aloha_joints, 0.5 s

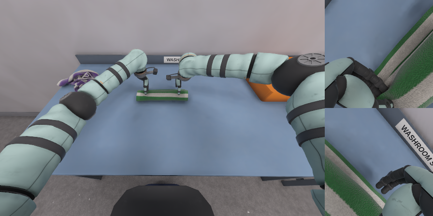R joints 105 42 -96 78 94 -67 85, 646 -89 856, -14 0 -99, 99 1 -14, 62, tips 13 2 104, 18 76 106, 3 77 106. L joints 84 24 -47 50 92 -108 71, 645 94 834, -47 0 -88, -88 0 47, 13, tips 12 -25 105, 17 -50 105, 3 -52 105. Torso joints 172. Base. Head 0 40. Camera 191 0 1279, 60 0 -80, 0 -100 0
[1.466, 0.427, -0.824, 0.873, 1.607, -1.883, 1.233, 0.17, 0.012, -0.025, 0.105, 0.017, -0.050, 0.105, 0.003, -0.052, 0.105, 1.825, 0.733, -1.678, 1.357, 1.633, -1.165, 1.478, 0.77, 0.013, 0.002, 0.104, 0.018, 0.076, 0.106, 0.003, 0.077, 0.106, 0.172, 0.000, 0.000, 0.000, 0.000, 0.700]

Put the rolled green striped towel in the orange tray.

[1.465, 0.428, -0.824, 0.874, 1.604, -1.880, 1.233, 0.14, 0.013, -0.028, 0.104, 0.017, -0.050, 0.105, 0.003, -0.053, 0.105, 1.861, 0.840, -1.724, 1.675, 1.253, -1.184, 1.871, 0.77, 0.013, 0.002, 0.104, 0.018, 0.076, 0.106, 0.003, 0.077, 0.106, 0.172, 0.000, 0.000, 0.000, -0.001, 0.700]
